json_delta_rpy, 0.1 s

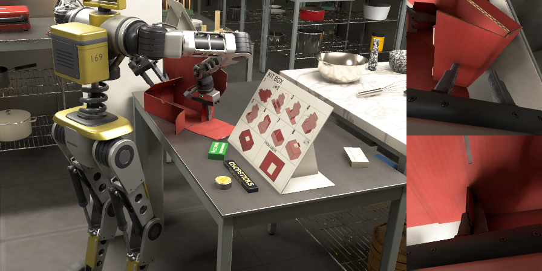R 451 -103 820, 19 2 -98, -2 100 2, 2. L 414 147 913, 37 -46 -81, -13 83 -54, 56. Base. Camera -1051 -1400 1583, 69 61 -39, 67 -74 2

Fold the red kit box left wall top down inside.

{"right": {"position": {"x": 0.1, "y": 0.4, "z": -0.7}, "rotation": {"roll": -0.4, "pitch": 0.0, "yaw": 0.0}, "grip": 0.00}, "left": {"position": {"x": 0.5, "y": -4.3, "z": -7.3}, "rotation": {"roll": 3.2, "pitch": -0.5, "yaw": -1.1}, "grip": 0.46}}
